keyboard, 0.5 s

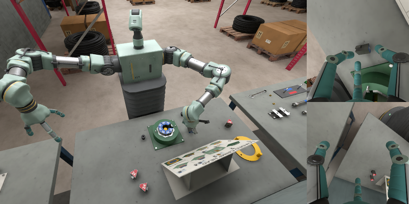R -480 549 347, 0 100 0, 95 0 30, 142, tips 0 -82 147, 71 41 147, -71 41 147. L 251 774 520, 24 92 32, 29 24 -93, 46, tips 0 55 147, 16 -10 147, -16 -10 147. Base. Camera 1702, 0 73 69, 100 0 0

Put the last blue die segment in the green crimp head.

L> d7 f2 s5 i17 e33 j18
